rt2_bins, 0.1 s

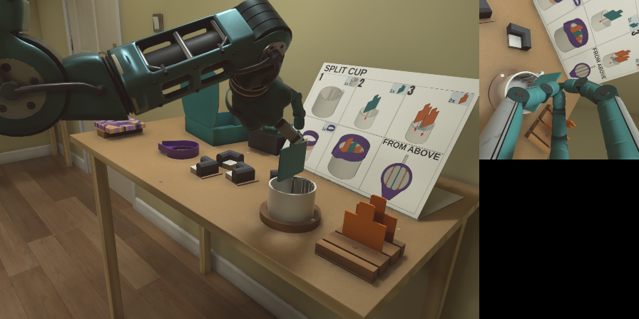R 532 129 174, 75 29 -59, 59 -70 40, 6, tips 0 -9 152, 14 8 152, -8 5 153. Base. Camera 210 -398 341, 36 87 -34, 93 -38 2

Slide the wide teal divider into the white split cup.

0 127 126 126 124 127 123 255 128 128 128 128 128 128 128 128 128 128 128 128
